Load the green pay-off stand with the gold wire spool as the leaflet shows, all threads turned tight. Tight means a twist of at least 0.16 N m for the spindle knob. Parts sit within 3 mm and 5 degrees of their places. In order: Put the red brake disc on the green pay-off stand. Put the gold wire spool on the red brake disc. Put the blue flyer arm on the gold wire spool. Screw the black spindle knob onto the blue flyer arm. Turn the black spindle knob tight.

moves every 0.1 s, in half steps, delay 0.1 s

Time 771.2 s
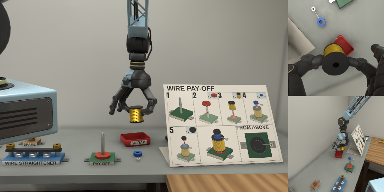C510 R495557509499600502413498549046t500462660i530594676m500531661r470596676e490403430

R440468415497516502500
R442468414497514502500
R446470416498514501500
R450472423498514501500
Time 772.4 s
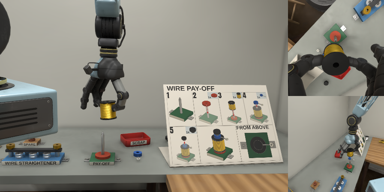C510 R473547477498600502424498565046t500462660i530594676m500531661r470596676e470381412

R483524485507500510500
R484536482508500512500
R486540485508500509500
R492536491
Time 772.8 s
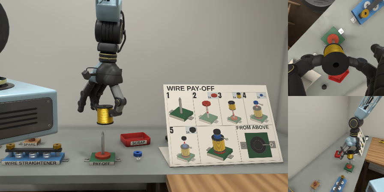C510 R471552475493600505425491565046t500462660i530594676m500531661r470596676e475384412

R495530496
R497524499
R500524500
R501530497
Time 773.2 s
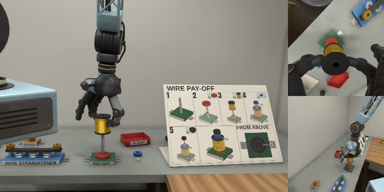C510 R469559474491599507425488565046t500462660i530594676m500531661r470596676e478387417

R502538499
R500548500
R500554500
R499550498
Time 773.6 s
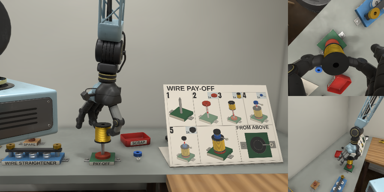C510 R469568474491599507425488565046t500462660i530594676m500531661r470596676e480393424

R500538500500500500500
R500526500
R500520500t500509497m500486494
R500510500t500503499m500494498
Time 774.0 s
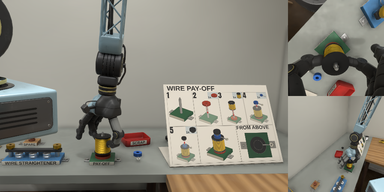C510 R469577474490599507425488565046t500462660i530594676m500531661r470596676e482399433

Rt500500501m500500501
Rt500499501m500501500
R500500500t500499502
Rt500499502m500500499
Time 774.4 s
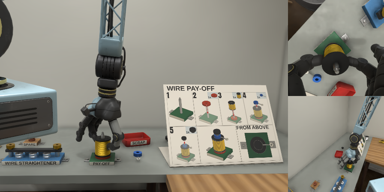C510 R469578474491599507425488565050t500460661i530594676m500533662r470596676e481400434

Rt500498504i500504498m500502499r500504498
Rt500494509i500511495m500509508r500511494
Rt500493512i500519490m500509512r500517490
Rt500494510i500517490m500509513r500519487
Rt500498505i500515490m500504507r500516489
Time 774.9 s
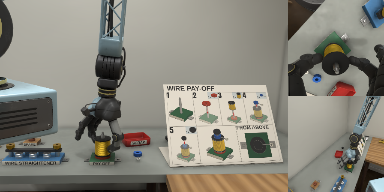C510 R469579474491599507425488565064t500454670i530604671m500541668r470605671e481400434

Rt500501500i500512491m500501503r500512491
Ri500509493r500507494
Rt500503497i500506495m500499500r500504497
hold
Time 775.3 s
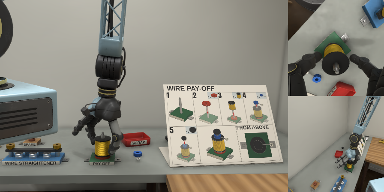C510 R469579474490599507425488565070t500452675i530621660m500545675r470622659e481400434

Rt500501499
Ri500501499
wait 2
R500478500
R500456500t500501497m500498497
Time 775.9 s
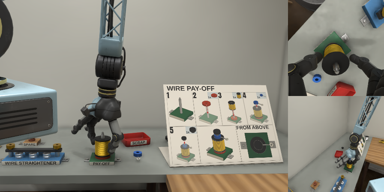C510 R469579474490599507425488565068t500454673i530624657m500545675r470624657e481400434

R502438499t500505492m500495492
R503438501502500499500t500508487m500492488
R513454506503498498500t500510488m500491488
R526478511504496495500t500509494m500498500
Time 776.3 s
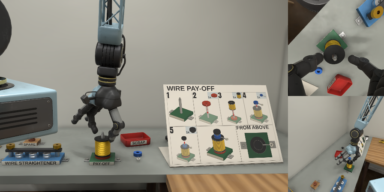C510 R470567474491599508425488565057t500459666i530624657m500539668r470624657e480392424

R549508521506494494500t500504502i500496504m500491499r500497503
R566530529507494493500t500494504i500501500m500499497r500500499
R578542533509494492500t500496499m500499495r500501499
R582546530510494489500t500500496i500501499m500501497r500502498
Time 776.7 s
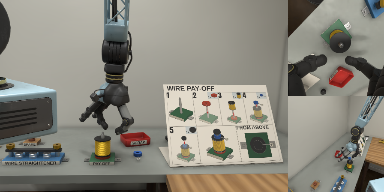C510 R479567478495599512422489561042t500466661i530624658m500531663r470623659e482393423

R578548528510492489500t500504496m500499499
R572546527509494492500t500501500m500496499r500499501
R558536520507496493500t500507499i500498501m500486495r500494505
R541526512t500501500i500502498m500499500r500500501
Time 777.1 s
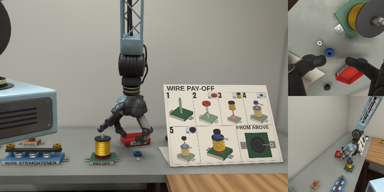C510 R496577484500598518418490557042t500465658i530623659m500531660r470625657e489402430

R516512506502498496500t500501499i500504496m500503501r500501499
R507504503t500499500i500503497
Ri500505496
Ri500503497r500501499
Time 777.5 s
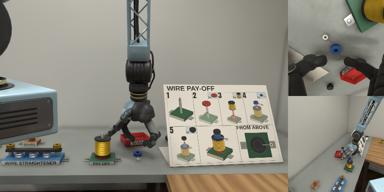C510 R501581486502598519417491555039t500467658i530621661m500529659r470624658e491405432

R500502500i500503497
R498510501502500496500i500505496
R497522502502502492500i500503497
R493528504502502489500
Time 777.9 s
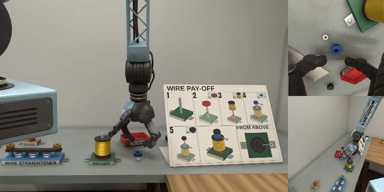C510 R501582486503598520417491556040t500467658i530620661m500530660r470624657e489406435

R495534503502502489500i500505496
R498538501502500492500t500503500i500505496m500498501
R498536501501500494500t500506500m500495501
R500528500t500510500m500492500
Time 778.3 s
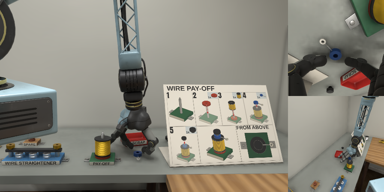C510 R500589487509597522417496556040t500467658i530622659m500530660r470625657e476410449

R499514498t500510500m500495500
Rt500504500m500495500
Rt500496500i500499500m500497499r500499501
Rt500497499i500496504m500494497r500494505
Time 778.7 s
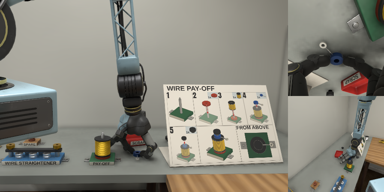C510 R501592487511597522417497556028t500475658i530625657m500526661r470625657e474413453

Rt500498499i500493506r500493506
Rt500502500i500492506m500494498r500492506
Ri500492506r500492506
R502502499t500503500i500492506m500496499r500492506
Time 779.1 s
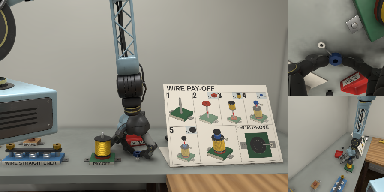C510 R500592487511597522417496556028t500472657i530622660m500523659r470618662e474413453

Ri500492506r500492505
Rr500492505
R502500499m500495498r500492505
R500486500i500492506r500493504
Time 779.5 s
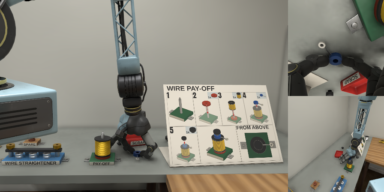C510 R500592487510597522417496556027t500473657i530619661m500523660r470608669e475413452

R497466502499496498500t500503499r500494504
R484442508499486498500i500492505r500496502
R468426513499474498500i500492505
R448422515500458500500i500492505
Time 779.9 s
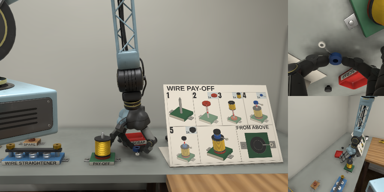C510 R499586488510597522415496553027t500473658i530611667m500523660r470601673e475407447

R436426511500446500500i500493504
R435436499500440500500i500494504e538458416
R440446489501438502500e548470416
R448458479501440502500
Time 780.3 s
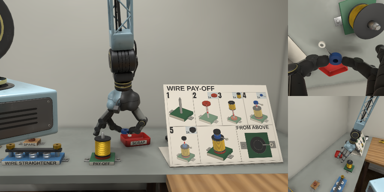C510 R486570490502597524402498519027t500473658i530603672m500523660r470600674e477396432

R458464472499438503500e561490422
R465470468499440503500e562498426
R471474466499440503500e558502431
R475478466499438503500e559508433
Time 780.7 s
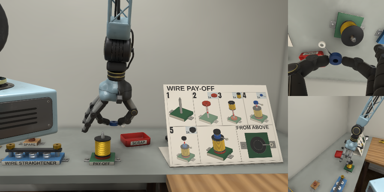C510 R477562484492597522403498475027t500473658i530601674m500523660r470600674e486392417

R478480466501438502500
R483480466501436502500
R484482468499438503500
R487486473499452503500e560530449
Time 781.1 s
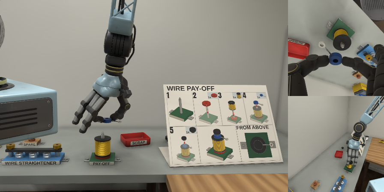C510 R472558477483597516424498435027t500473658i530600674m500523660r470600674e497394404

R492492484499468503500
R495496492
hold
R500500500500500500500i500501499m500497499r500501500
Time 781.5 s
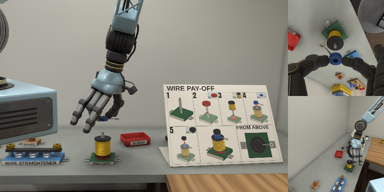C510 R470556473478597511444497417027t500473658i530600674m500523660r470600674e506398397

Rt500502499i500504497r500505498
R500506500i500506496r500507496
R498524501504496500500i500507496r500506496
R498540501508494497500i500506497m500497499r500505497
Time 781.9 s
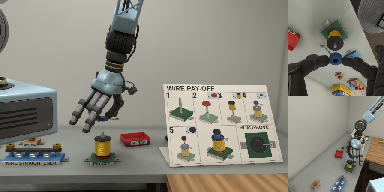C510 R470556473478597511444497417027t500473658i530603672m500523660r470604672e506398397

R498544501505496497500
R497540499502498496500
R500532500m500496499r500501499
R500524500t500503499i500499500r500499500
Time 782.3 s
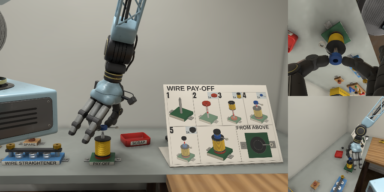C510 R469565473480597514446501416027t500473658i530610669m500523660r470609669e506401404

R500520500t500502499m500497499
R499520498
R500520500i500501499r500501499
R502518499r500502499
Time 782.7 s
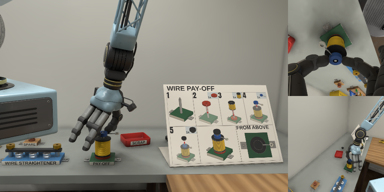C510 R469570473480597514446501416028t500473657i530608669m500523660r470608669e506403409

hold
hold
hold
R500502500t500501500i500501500m500498500
Ri500501500m500499500
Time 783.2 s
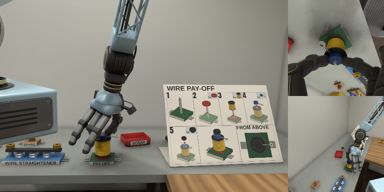C510 R469572473480597514446501416027t500472657i530610668m500523660r470610668e506404411

Rt500499500i500499500m500501500
hold
Rt500498500i500499500m500501500
Rm500502500
Rt500495500m500505500
Rt500493501i500507496m500508501r500506496
Ri500509494m500508501r500510493
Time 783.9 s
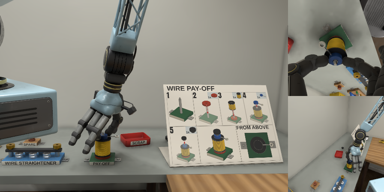C510 R469572473480597514446501416031t500470657i530609668m500525659r470610668e506404411

Rt500495501i500510493m500507501r500511492
Rt500496501i500509493m500506502r500508493
Ri500508494m500502502r500506495
Rm500501501
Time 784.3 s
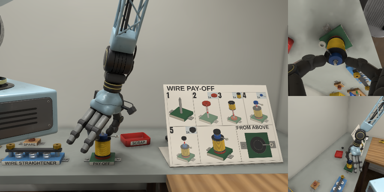C510 R469572473480597514446501416043t500465657i530620661m500531659r470621660e506404411

Rt500505500i500498501m500491498r500498502
Rt500511497i500494505m500482493r500494505
Rt500514494i500493506m500478490r500492507
Rt500500501i500504497m500507503r500503497
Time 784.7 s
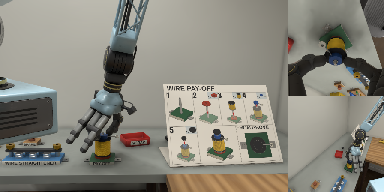C510 R469572473480597514446501416033t500468657i530621660m500524657r470622660e506404411

Rt500496502m500512505
Rt500494503m500514505
Rm500508503r500505496
Rm500506502r500503497
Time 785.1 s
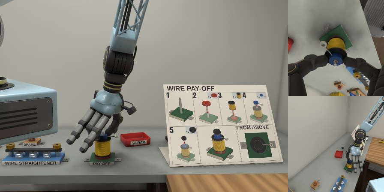C510 R469572473480597514446501416037t500469657i530624658m500529659r470621661e506404411

Rt500505500m500499501r500503497
Rt500510500m500494501
Rt500513500m500491501
Rt500511500m500489501
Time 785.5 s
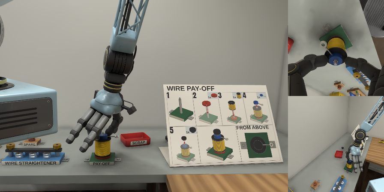C510 R469572473480597514446501416036t500471658i530625657m500530659r470624658e506404411

Rt500497499m500501500
Rt500496499i500498502m500500499r500496503
Rt500497498i500495504r500493506
Rt500501500i500494505m500498500r500493506
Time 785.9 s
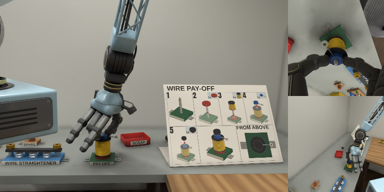C510 R469572473480597514446501416029t500473658i530624657m500525659r470623658e506404411

Rt500502500i500495504r500494505
Ri500494504r500493505
Ri500494504
R500502500500498500500i500494504r500496503
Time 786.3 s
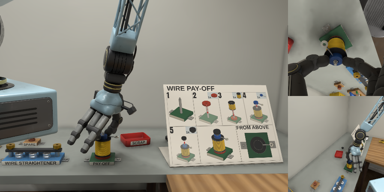C510 R469572473480597514446501416028t500473657i530617663m500524659r470615665e506404411

R500502500500492500500i500496503
R500502500500488500500
R500502500500488500500
R500502500501490502500t500501500
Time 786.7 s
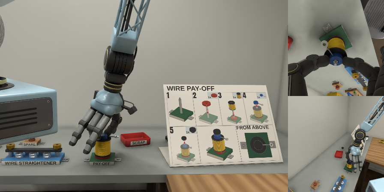C510 R469572473480597513451501413027t500473657i530611667m500524659r470611667e507406410

Rt500501500i500501499m500499500
R500500500500498500500t500499500m500501500
hold
Rt500498500m500502500
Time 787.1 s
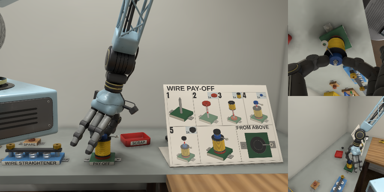C510 R469572473479597512455501411028t500473657i530611667m500524659r470611668e510407409

Rt500498500m500502500
Rt500495500m500505500
Rt500494500m500506500
hold
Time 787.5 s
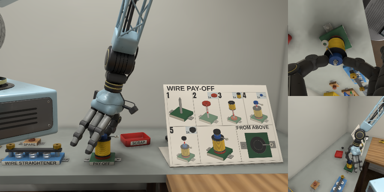C510 R469572473479597512455501411032t500471657i530612667m500526659r470611668e509407409

Rm500504500
Rt500500501m500503501
Rm500502501
Rt500501500m500501501
Rt500501500
Rm500500501
R500496500t500499500i500505497m500501501r500505496
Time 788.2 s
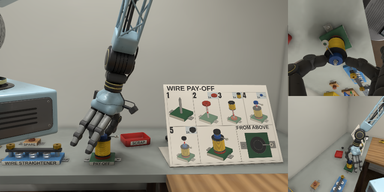C510 R469572473479597512455501411041t500468657i530612667m500531659r470611668e509407409

R500480500i500509494r500509493
R501464502500504500500i500509493r500510492
R506458506499522498500i500507494r500508493
R514458517497540495500m500499500r500505496
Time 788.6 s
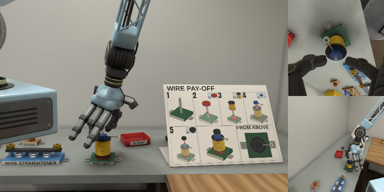C510 R470567473479597512452501412042t500467657i530620661m500532660r470620661e509405406

R529462541494556494500i500505496r500503497
R546470563494568494500r500502498
R562488581492572495500i500504496r500501499
R565504594491572494500i500502498
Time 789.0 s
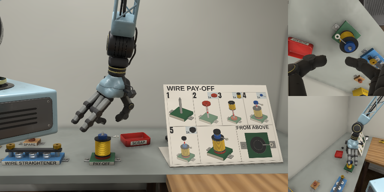C510 R477560483489598516419500441041t500467657i530623658m500531660r470624657e497395409

R569518599491568494500
R573526598492566495500
R577532593492566498500
R580536587492564498500
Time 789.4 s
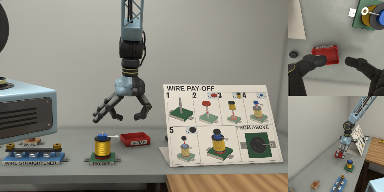C510 R493564504498599512401500488041t500467657i530625657m500531660r470625657e490400426

R585540580492562498500
R593540573492562498500
R602538562493562500500
R605534551494558502500
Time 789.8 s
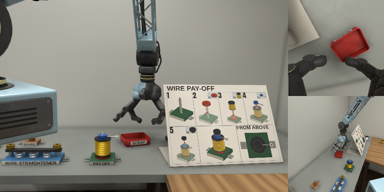C510 R511571520501600505406500534041t500467657i530625657m500531660r470625657e492414441

R600530540495552503500
R588526529497544502500
R564520518498532501500
R540512510499520498500
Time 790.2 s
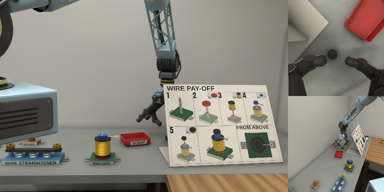C510 R531577528500600500425500566041t500467657i530625657m500531660r470625657e498429449

R519506504
hold
hold
hold
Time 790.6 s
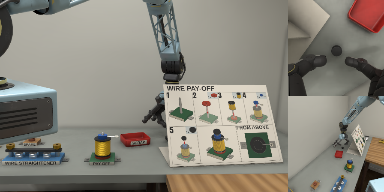C510 R535579529500600500429500570041t500467657i530625657m500531660r470625657e499433450

R498518501
R497538502
R496550500
R497548499t500502500m500499500e501530516
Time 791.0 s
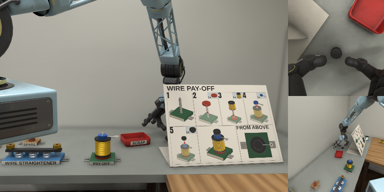C510 R534584529500600500429500570041t500467657i530625657m500531660r470625657e499435452

R499540498t500506500m500495500e500526514
R500530500t500509500m500492500e502520511
R498516501t500507500e503512505
Rt500501500i500498502m500498499r500498502e501504502
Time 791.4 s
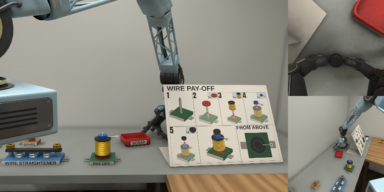C510 R534592529500600500429501570031t500472657i530625657m500526660r470625657e500441454

Rt500500499i500493506m500496498r500495505
Rt500502499m500494497r500493506
Ri500492506r500492506
Rt500504499i500492506m500493498r500492506
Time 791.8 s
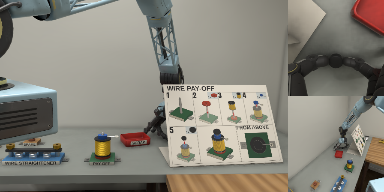C510 R534592529501600500429500570029t500472657i530619662m500525659r470619662e500442454

Rt500505499i500492506r500492506
Ri500492505r500492505
Ri500492505r500492505
Rt500505498i500492505r500492505
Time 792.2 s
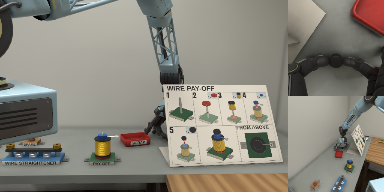C510 R534591530500600500429500570029t500473658i530612667m500525660r470612667e500441454

R502500499i500492505m500493497r500492505
R502486499
R502468499i500492505r500492505
R496440505499494498500i500492505r500492505
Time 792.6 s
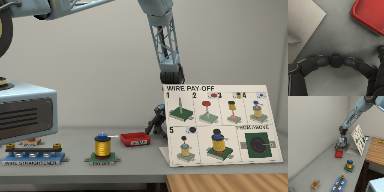C510 R534589530500600501429499570028t500473657i530605671m500525660r470605671e500440453

R487418509498488501500i500493504r500493504
R471412502498476501500
R449422490500464500500i500498501r500498500
R424438468500454500500
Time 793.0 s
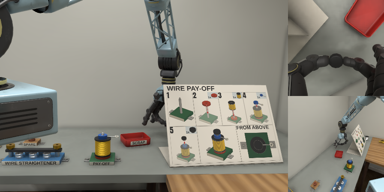C510 R529573530500600500420500560028t500473657i530598675m500525660r470597676e497430450

R409452444498448501500i500499500r500499500
R404464429498444501500r500498501
R404472422500444500500
R405478416498446501500i500498501
